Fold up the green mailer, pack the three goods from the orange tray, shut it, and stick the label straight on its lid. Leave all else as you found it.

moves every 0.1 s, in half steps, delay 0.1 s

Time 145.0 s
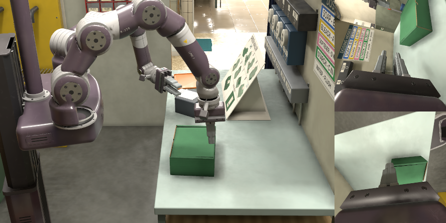C527 R532686566507600499401507508000e486574555 L510684670560513421488599508024e459614696

B499544495
B499553494
B499560494
B499564493
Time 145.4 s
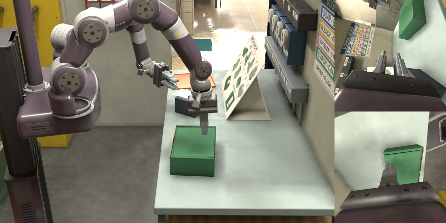C527 R528686580507600499401507509000e482574571 L507684685559513421489599508024e456614713

B499565493
B499564493
B499561493
B499555494
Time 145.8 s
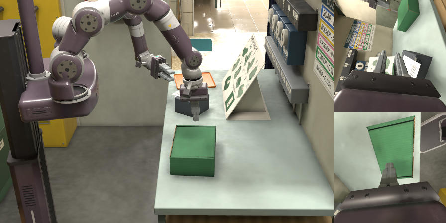C527 R521686607507600499401507512000e476574596 L503684713557513419489599508024e453614738

B499548495
B500538496
B500527497
B500515498
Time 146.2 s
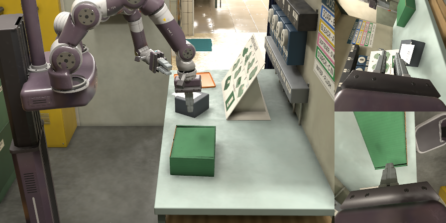C527 R518686623507600498401507513000e472574614 L501684728556513418489599508024e451614757

L498500493
hold
hold
hold
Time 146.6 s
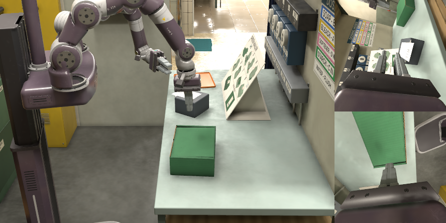C527 R517686625507600499401507513000e471574618 L501684731556513418489599508024e451614760

hold
R506500470 L500524497499500499500
R515500440 L504548493498500496500
R519502427 L507560490497500494500
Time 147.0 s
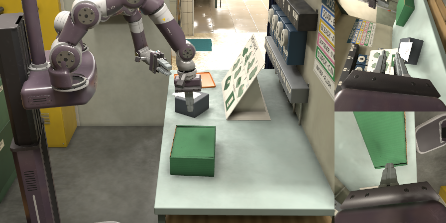C527 R518686622507600499401507513000e471574617 L501687731556512418490599507024e451615760

R519502427 L505560491497498494500
R517502429 L505560491496498496500
R517500429 L508558486496498496500
R517500429 L515550475497498494500
